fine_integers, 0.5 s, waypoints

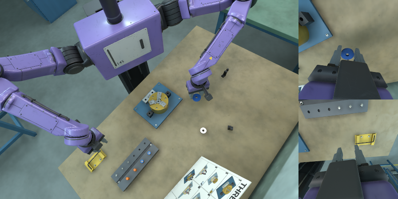R 400 -310 131, 0 0 -100, 45 -89 0, 40. L 370 209 69, 0 1 -100, 23 97 1, 41. Base. Camera 678 -67 898, -44 6 -90, 43 89 -15
39979,-31033,13138,30522,7339,-4,3970,37026,20924,6859,3706,31191,87,4124,0,0,0

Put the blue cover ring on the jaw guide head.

40003,-31072,13106,30529,7342,-5,3970,30036,4426,13622,9863,29823,-59,3740,-2,0,4
